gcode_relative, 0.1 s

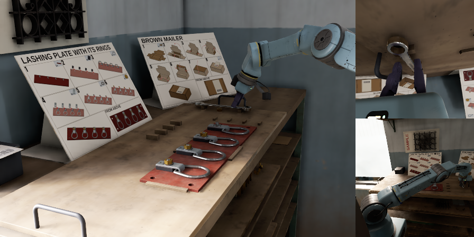R 652 -508 864, 42 -1 -91, 2 100 0, 28. Base. Camera 256 816 1187, 41 -87 -26, -91 -42 -2

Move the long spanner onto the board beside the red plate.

G91 G1 X0.0 Y0.0 Z-1.8
